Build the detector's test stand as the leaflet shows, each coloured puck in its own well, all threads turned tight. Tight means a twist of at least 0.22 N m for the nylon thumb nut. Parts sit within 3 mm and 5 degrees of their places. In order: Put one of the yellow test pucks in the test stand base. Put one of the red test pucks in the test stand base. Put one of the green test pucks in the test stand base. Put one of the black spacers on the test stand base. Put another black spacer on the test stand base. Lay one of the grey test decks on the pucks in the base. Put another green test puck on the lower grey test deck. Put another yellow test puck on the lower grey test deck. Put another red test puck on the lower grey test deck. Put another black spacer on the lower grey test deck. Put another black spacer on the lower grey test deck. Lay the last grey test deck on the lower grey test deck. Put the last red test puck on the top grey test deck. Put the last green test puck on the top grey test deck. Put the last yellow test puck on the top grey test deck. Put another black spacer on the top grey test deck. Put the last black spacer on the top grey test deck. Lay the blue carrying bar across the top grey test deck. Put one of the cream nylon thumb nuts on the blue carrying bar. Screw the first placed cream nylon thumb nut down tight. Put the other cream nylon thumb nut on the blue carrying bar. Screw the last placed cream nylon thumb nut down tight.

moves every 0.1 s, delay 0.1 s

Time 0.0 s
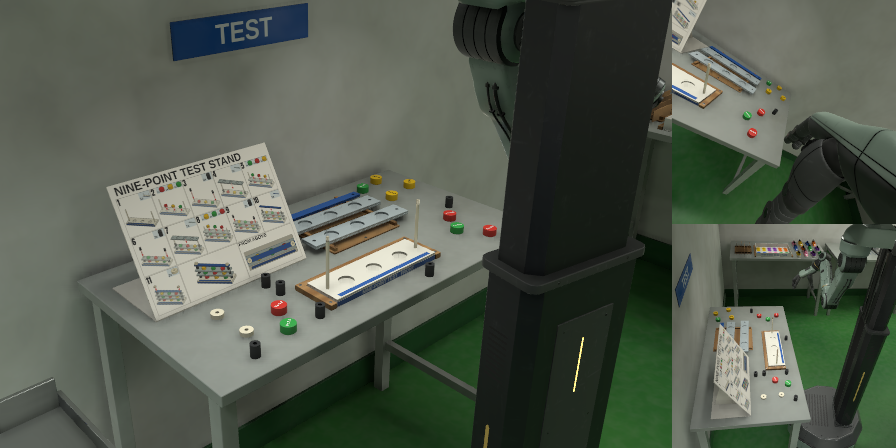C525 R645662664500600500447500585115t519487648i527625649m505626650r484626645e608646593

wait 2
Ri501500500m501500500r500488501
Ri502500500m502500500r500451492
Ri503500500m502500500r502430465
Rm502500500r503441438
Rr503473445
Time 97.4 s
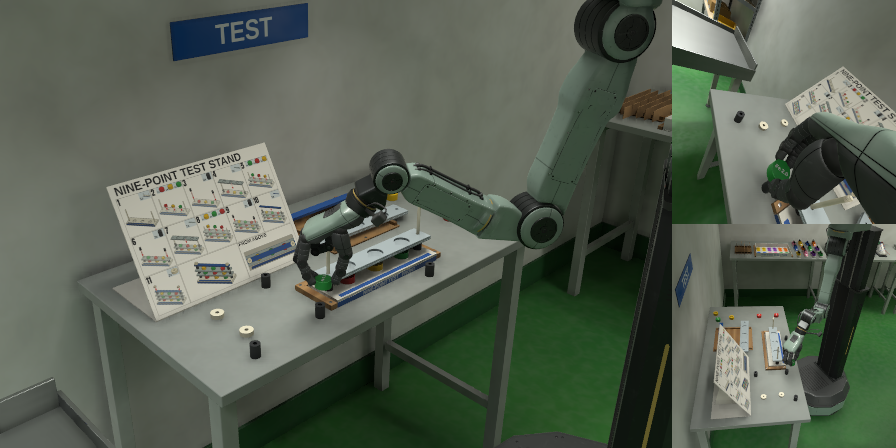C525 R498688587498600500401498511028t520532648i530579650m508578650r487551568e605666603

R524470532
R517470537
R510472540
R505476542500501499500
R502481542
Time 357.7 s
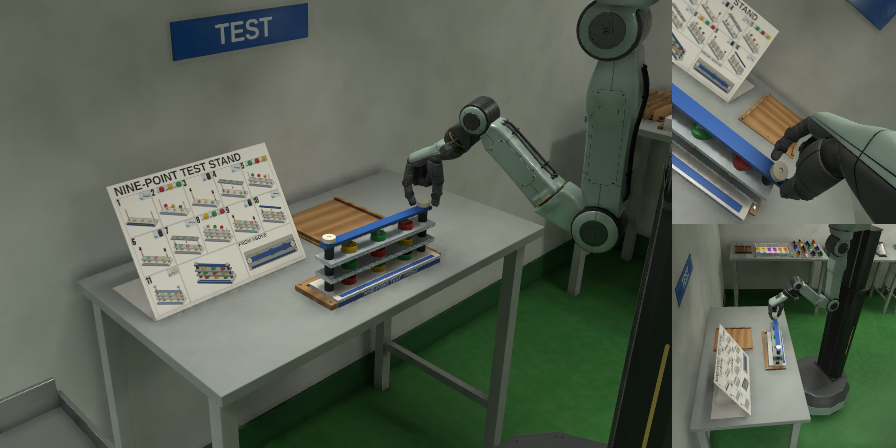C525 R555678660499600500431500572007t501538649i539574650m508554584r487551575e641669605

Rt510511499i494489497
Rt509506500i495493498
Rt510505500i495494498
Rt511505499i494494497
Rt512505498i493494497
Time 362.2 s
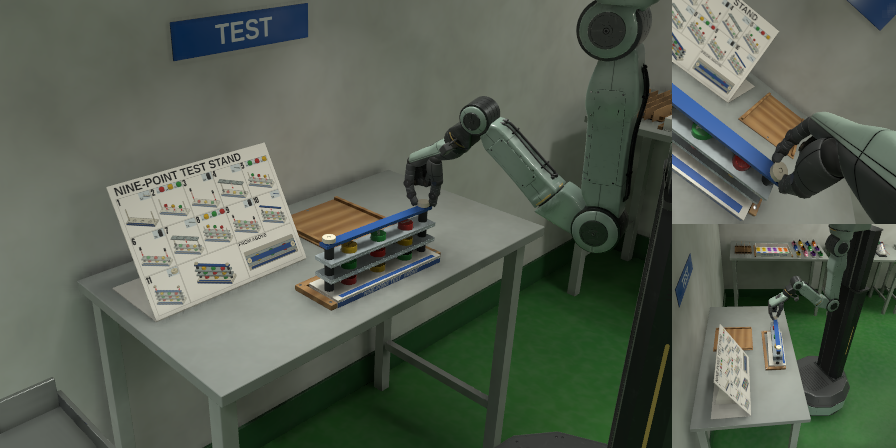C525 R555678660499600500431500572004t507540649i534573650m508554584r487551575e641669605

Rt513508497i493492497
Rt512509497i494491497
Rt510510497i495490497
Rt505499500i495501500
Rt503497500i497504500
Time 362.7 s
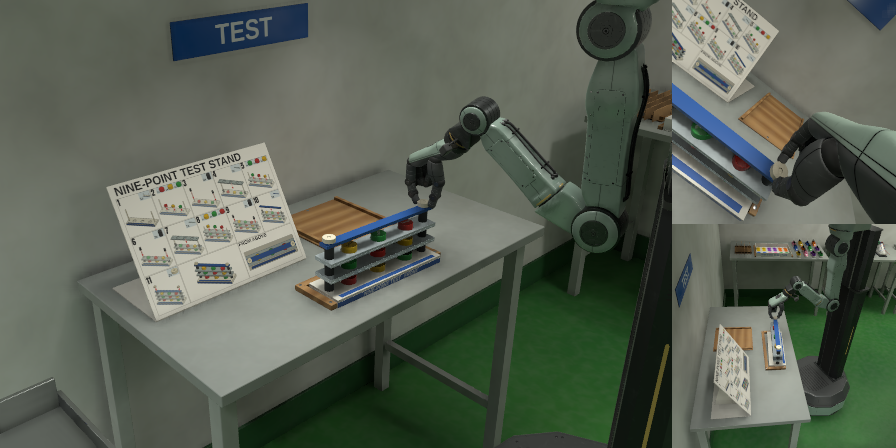C525 R555679660499600500431500572011t517535649i522577650m508554584r487551575e641669605

Rt502495500i499505500
R500500500t499496500i503504500
Rt492499500i509501500
Rt485504500i514496500
Rt483509500i515492500
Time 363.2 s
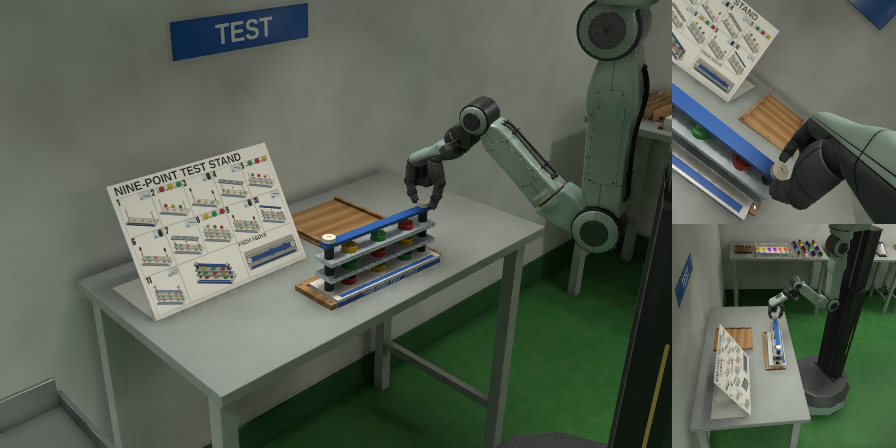C525 R555679660499600500431500572018t517530649i524582650m508554584r487551575e641669605

Rt489510499i510491499
Rt499510499i502491499
Rt507511499i496489498
Rt510511499i494489497
Rt510506500i495493498
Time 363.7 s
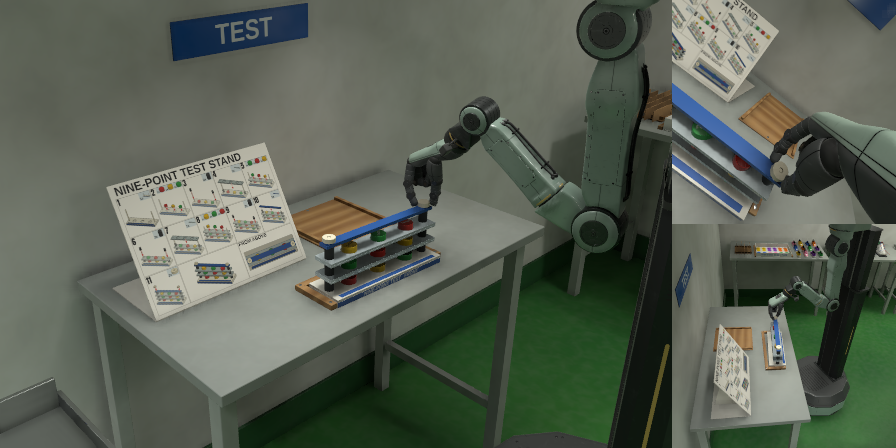C525 R555679660499600500431500572000t503543649i537570650m508554584r487551575e641669605

Ri495494498
Rt510505499i494494497
Rt512505499i493494497
Rt513505498i492494497
Rt514506498i492493497
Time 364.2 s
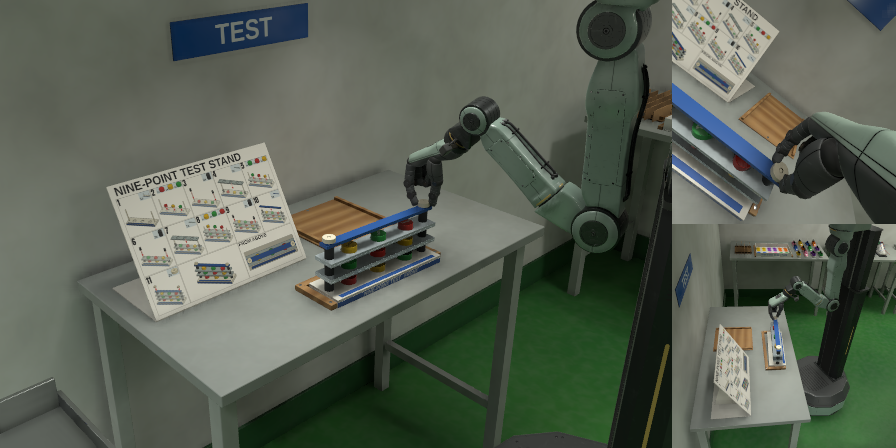C525 R555679660499600500431500572003t506541649i533572650m508554584r487551575e641669605

Rt514508498i493492497
Rt514509497i495491497
Rt513510497i497491497
Rt508508498i498492498
Rt506501499i498500499
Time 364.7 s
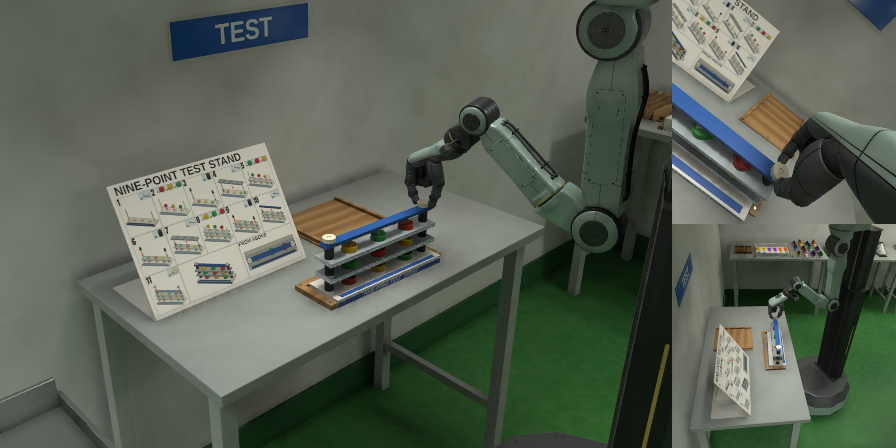C525 R555679660499600500431500572010t515536648i523576650m508554584r487551575e641669605

Rt505495500i498506500
hold
hold
hold
hold
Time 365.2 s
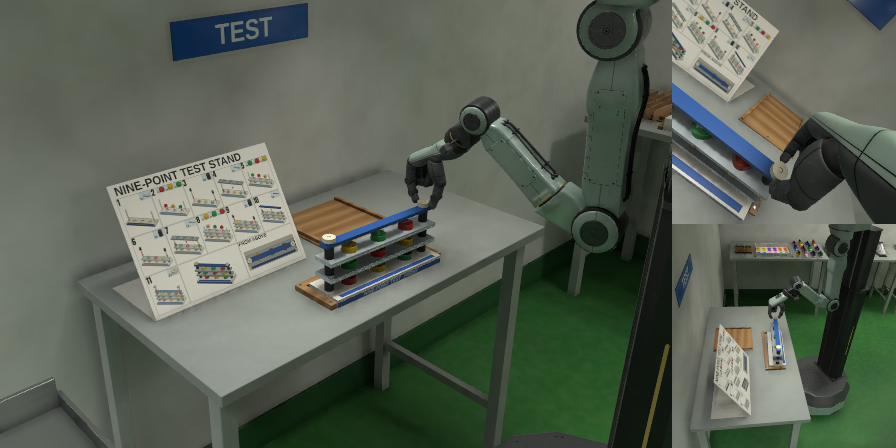C525 R555679660499600500431500572018t520531648i520582650m508554584r487551575e641669605

hold
Rm500500502r500499501
Rt500499500m499498505r500498504
Rr500498505
R500500500500498500500t500498500m500500504
R500500500500492500500
R500501500501487500500
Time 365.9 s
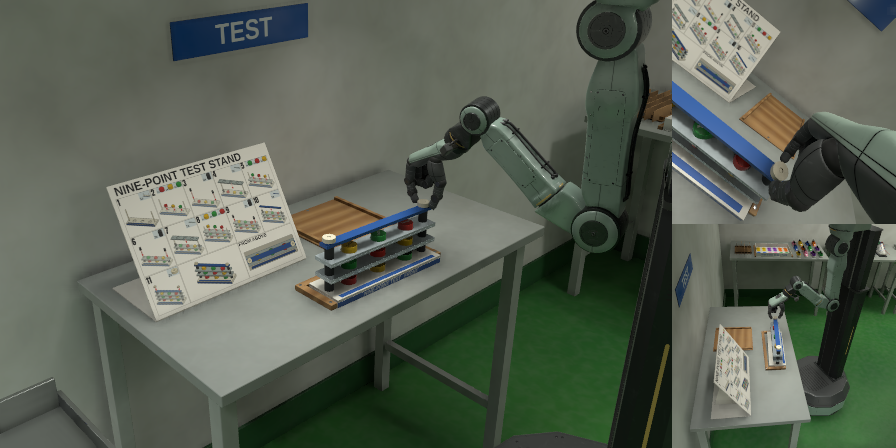C525 R555679660500600500429500570019t520530648i520583650m508552589r487548580e641669605

R500501500501486500500i499500500
R500501500500485500500
R499500500499485500500
R499500500500485500500
R500500501500485500500
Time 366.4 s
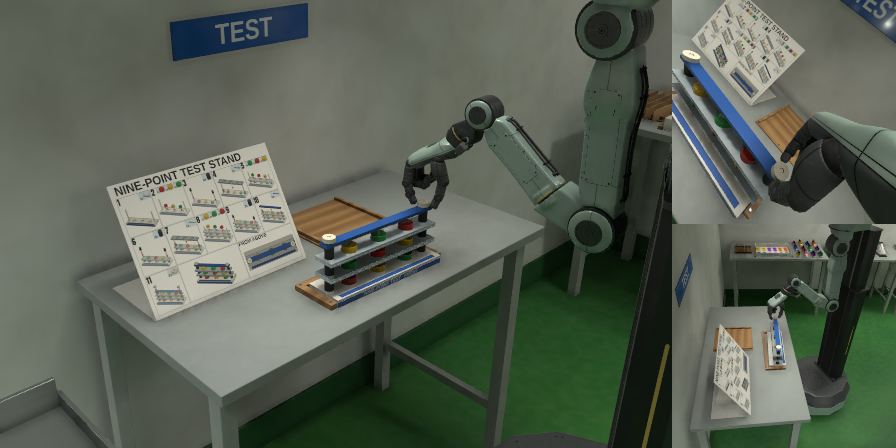C525 R555679660500600500412500547020t520529648i520583650m508553590r487548580e639669604

R500500501500486500500
R500500500500486500500
R500500500499487500500
R500500500499493500500
hold
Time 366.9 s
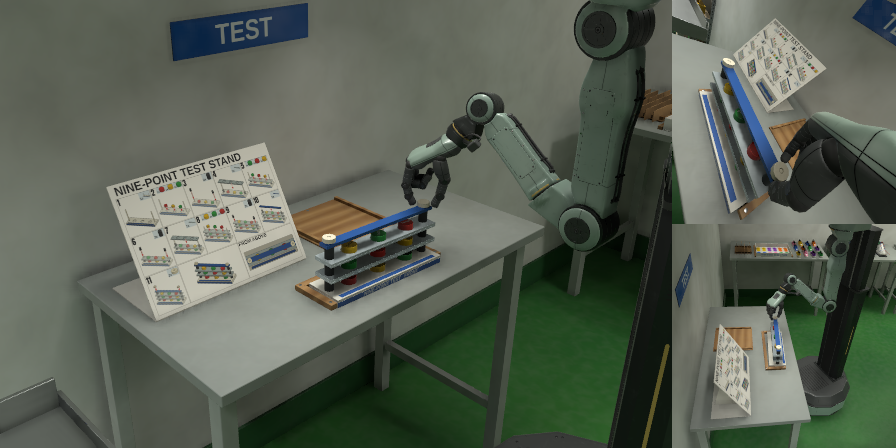C525 R555679660499600500403499523020t520529648i520583650m508553590r487548580e636669607

hold
Rt500502500i501497500
Rt500505500i501494500
Rt500508500i501491500
Rt500510500i500495500
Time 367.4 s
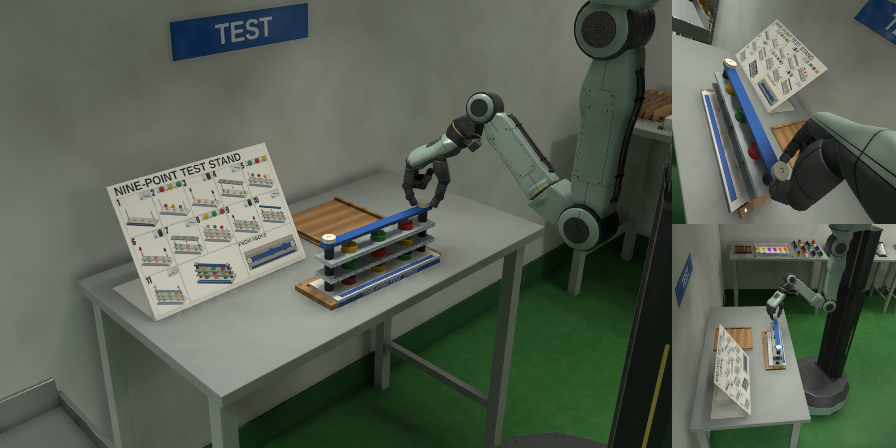C525 R555679660500600500403500523015t520532648i521579650m508553590r487548580e635669607

Rt500503499i500494498m500500499r500500499
Rt501511496i502486495m500499496r500500497
Rt502519493i504478492r500500496
Rt502520494i504478493m500500496r500500496
R501499500500502500500t502521494i504478493m500500496r500500496
R500499500500509500500m500500496r500500497
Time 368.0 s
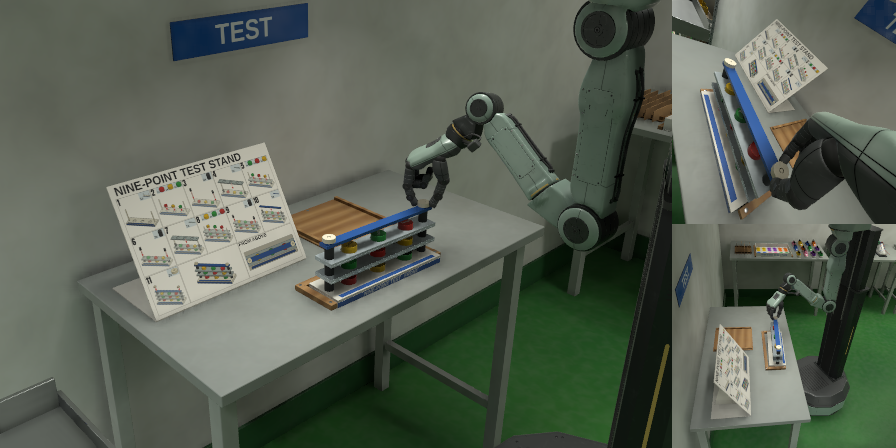C525 R555679660500600500403500523012t520534648i521577650m508552586r487548576e635669607

R500499499500515500500m500500496r500500497
R500499499501518500500m500500496r500501497
R500499500501518500500
R501499500500518500500m500500496r500501497
R501499500500518500500
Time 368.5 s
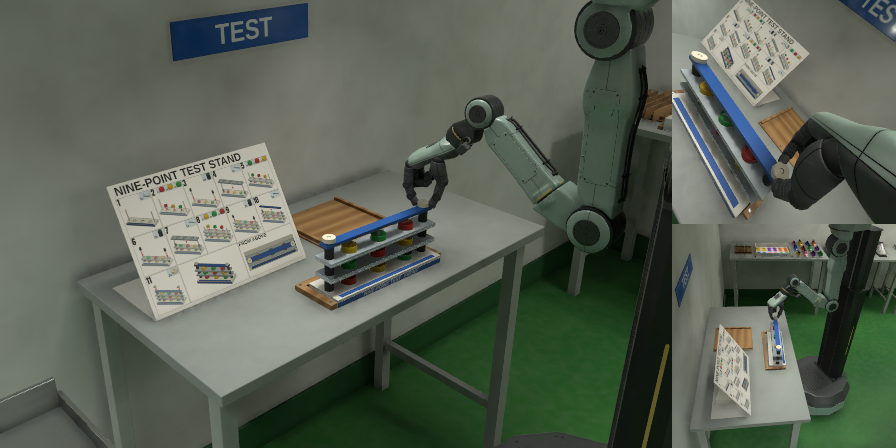C525 R554679660500600500414500551010t516535648i522576650m508553579r487549571e640669604

R501500500500518500500t508520494i502480493m500501497r500501497
R501499500500518500500
R501499500500518500500t511521494m500501499r500502499
R500500500500519499500
R500499500500519499500
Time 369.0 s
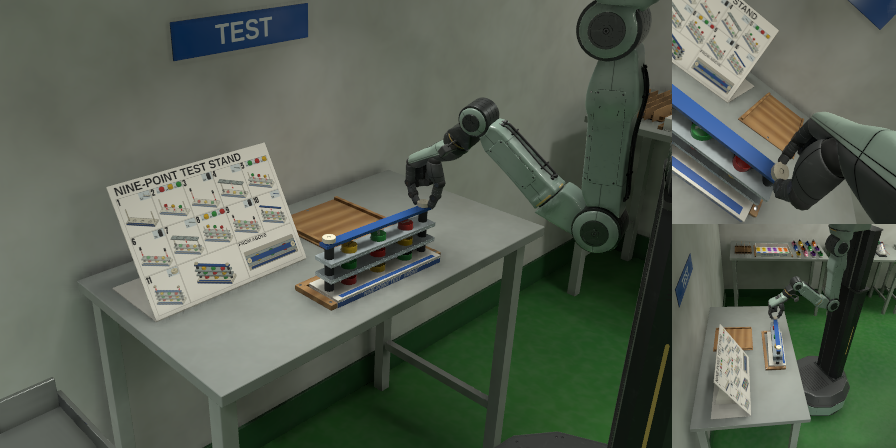C525 R555679660499600500437500577010t514535647i523575650m508554576r487551568e640669605

R500499500500516500500
R501499500500509500500t512521494i501481494
hold
Rt514521494
hold
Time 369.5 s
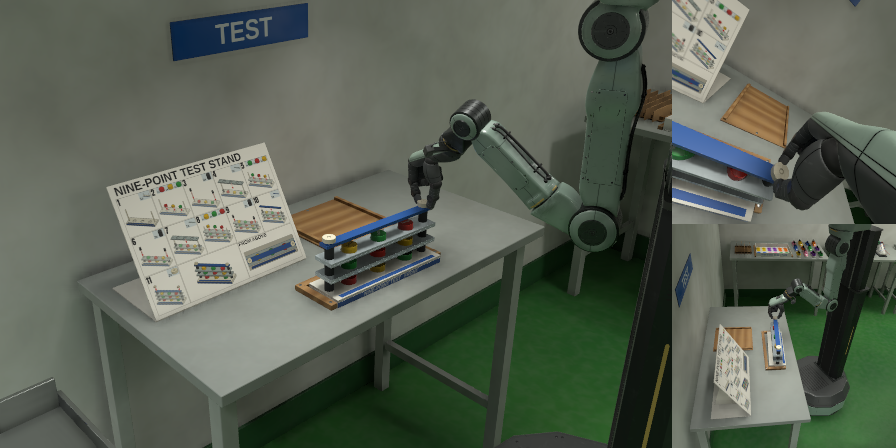C525 R555679660499600500452500588011t515535648i521575650m508554576r487552568e639669607

R500500499500503499500
R500500499500509499500
R500500499500515500500
R500500499500517500500
R500500500500517500500
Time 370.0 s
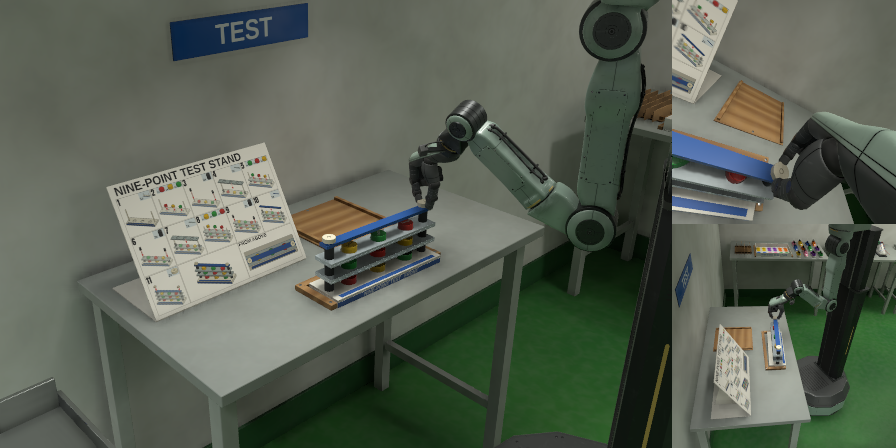C525 R555679660500600500462500593011t517535648i521575650m508554576r487552568e637669608

R500500500500517499500
R500500499500517499500
R500500500500517500500
R500500500500516500500t513522493i503481493
hold
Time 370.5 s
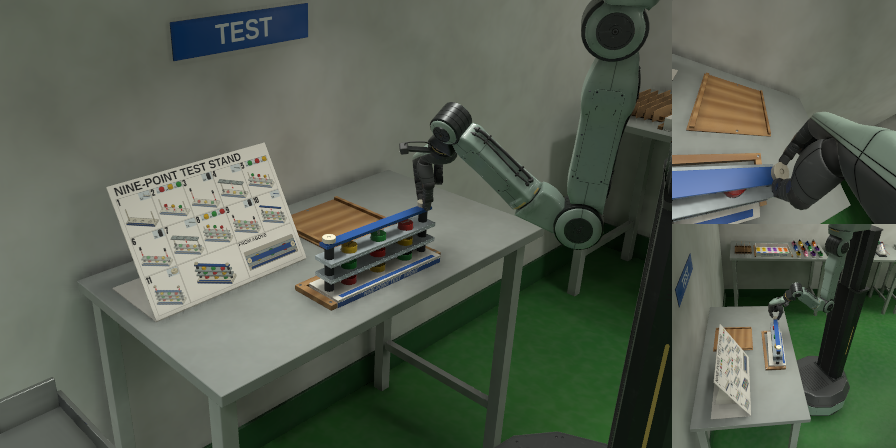C525 R555679660500600501492499600011t516534648i521575650m508554576r487552568e630669610

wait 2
Rt510514496i501488496
Rt502503499i500497499
Rt500499500i500501500
hold
Rt501500500i500501500
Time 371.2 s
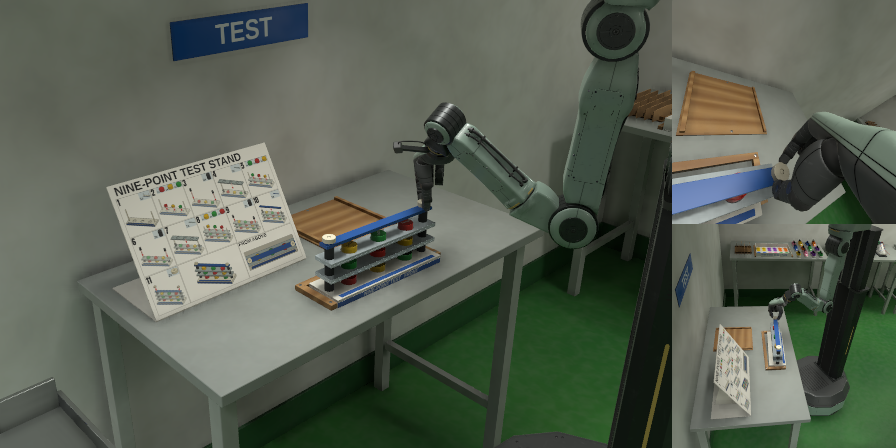C525 R555679660500600501500499600014t515532648i521578650m508554576r487552568e628669610

Rt501499500
R500500500500501500500t501496500i499503500
Rt503494500i499506500m500499505r500498504
Rt503496501i498506500m500499507r500499506
Rt502499501m500500507r500499506
Rm499500507r500499506
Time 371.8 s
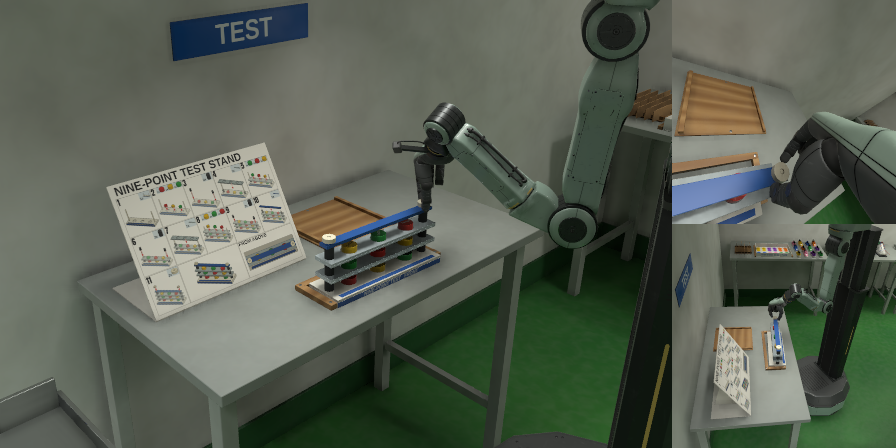C525 R555679660500600501500499600022t518527648i520583650m508553580r487550571e628669611

Rt501501500m499500506r500498505
Ri500499500m500499504r500498505
Ri500499500m500500503
hold
R500499500500498500500t500497500i500502500
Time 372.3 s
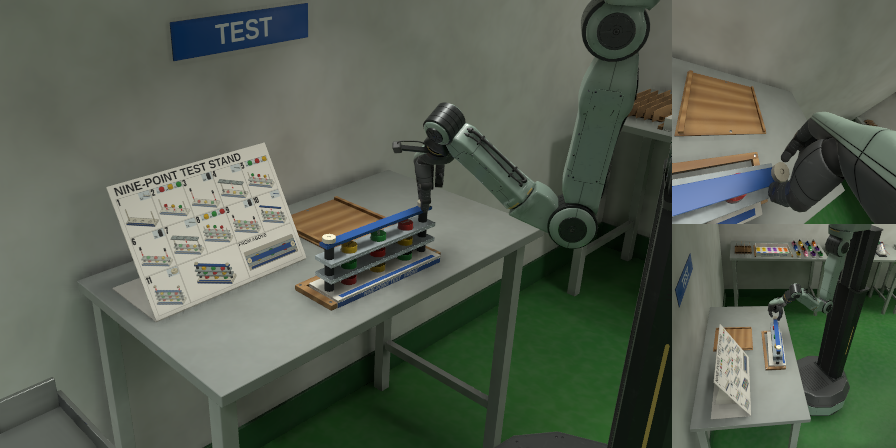C525 R555679660500600501500499600021t519528649i520585650m508552588r487548579e628669611

R500498500500491500500t500493500i500506500
R501498500500484500500t500490500i499509500m500500501
R501496500500482500500t500489500i499511500
R501496500500484500500t500489500i500510500
R500498500500491500500
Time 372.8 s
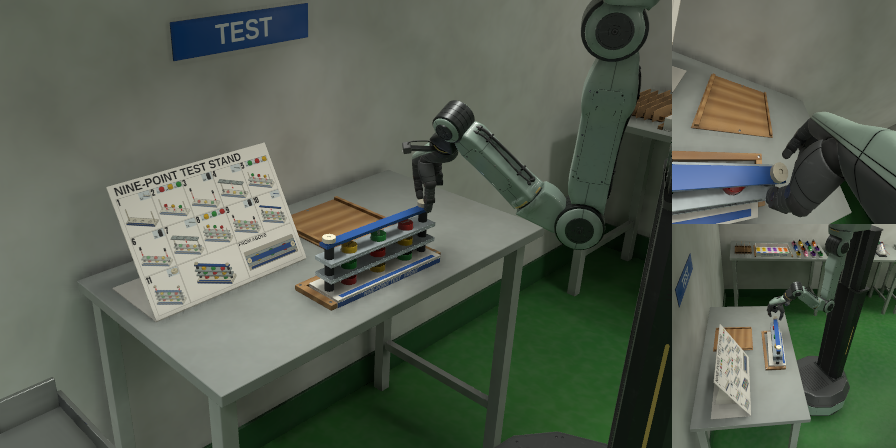C525 R555678660500600500480500598035t519519649i519594650m508552590r487548580e632669609

hold
hold
hold
R500498500
R500494500e500495500
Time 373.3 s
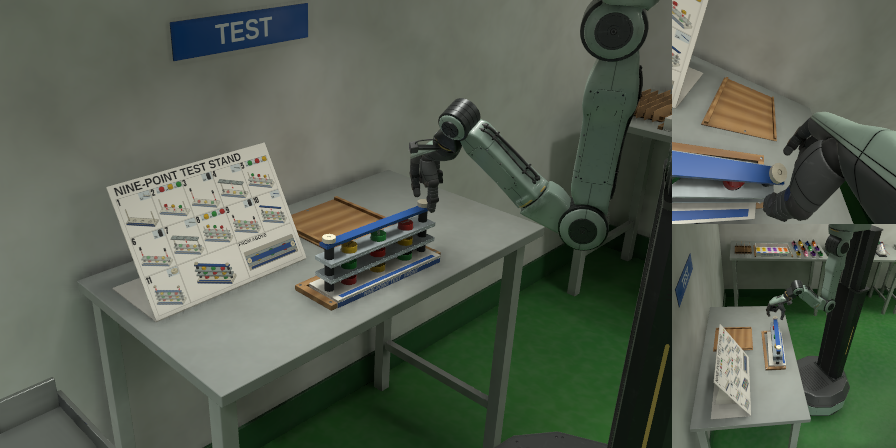C525 R555678660501600501473500596046t519511649i520600650m508552590r487548580e634669609

R500488500e501488500
R500482500e501482500
R500477500e498480501
R500475500e497480501
R500476500e498480501
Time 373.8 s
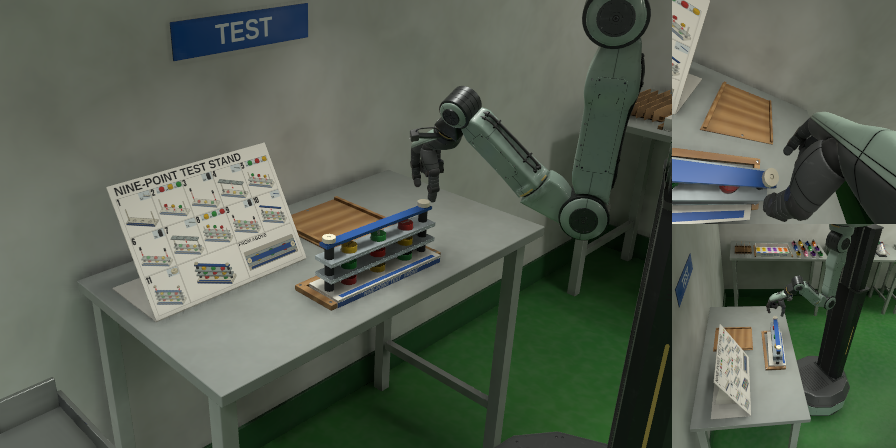C525 R555669660500600501473500596046t519511649i520600650m508552590r487548580e633662609

R500479500e500480500
R500481500e501480500
R500481500e501480500
R500480500e500480500
R500481500e501480500
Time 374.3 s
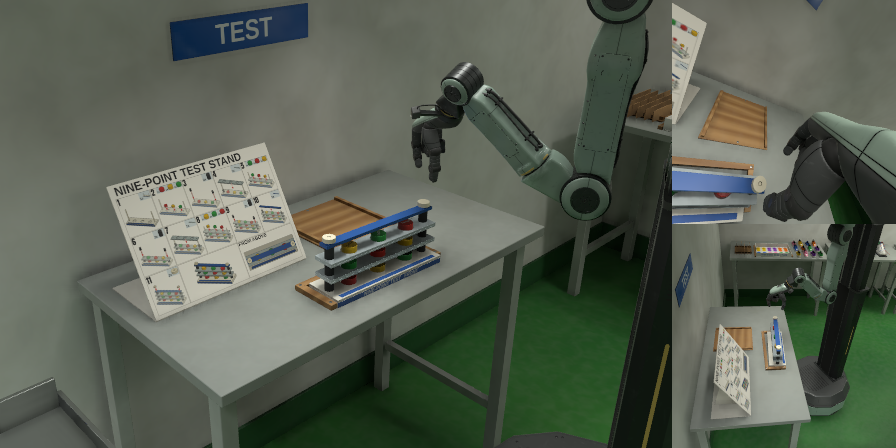C525 R555656660500600501473500596046t519511649i520600650m508552590r487548580e632649609

R500480500e501480500
R500482500e502480499
R500488500e505481498
R500495500
hold
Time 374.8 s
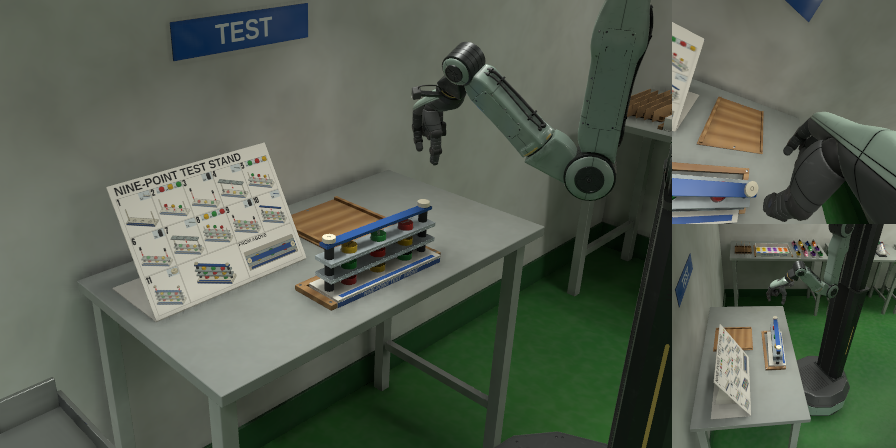C525 R555648660501600500473500596046t519511649i520600650m508552590r487548580e633640609

hold
hold
hold
hold
hold
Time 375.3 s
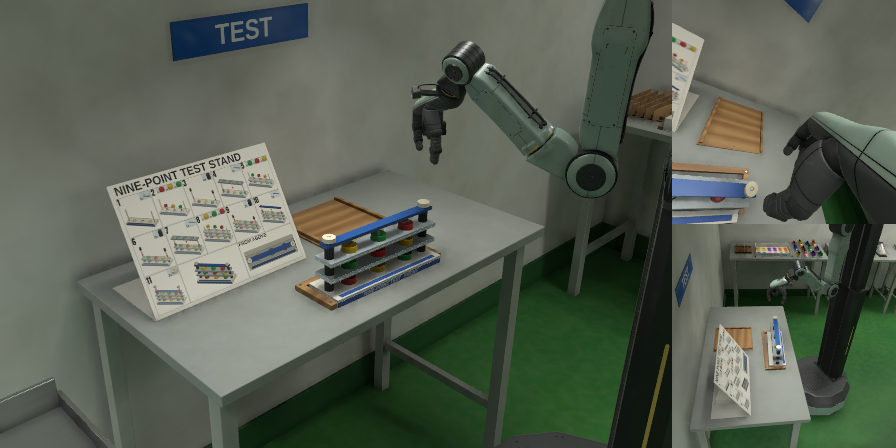C525 R555647660500600500473500596046t519511649i520600650m508552590r487548580e633640609

hold
hold
hold
hold
hold
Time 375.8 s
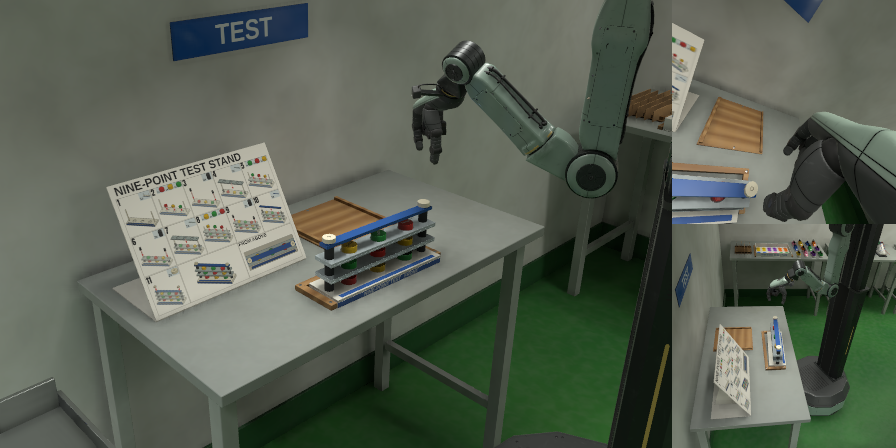C525 R555647660500600501473500596046t519511649i520600650m508552590r487548580e633640609

done
